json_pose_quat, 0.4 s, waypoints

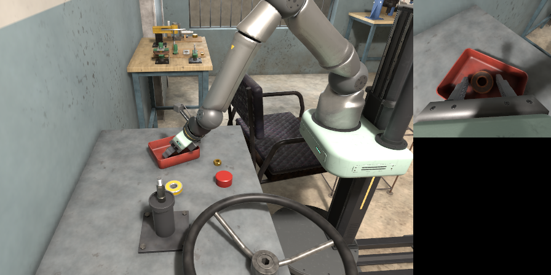R 621 36 24, 54 -37 -75, -57 -82 0, 64. Base. Camera 566 852 589, -6 -84 -54, -100 8 0
{"arm": {"position": [0.621, 0.036, 0.024], "rotation": [0.106, 0.894, -0.278, 0.335], "gripper": 0.064}, "base": [0.000, 0.000, 0.000]}

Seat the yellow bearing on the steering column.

{"arm": {"position": [0.621, 0.036, 0.061]}}
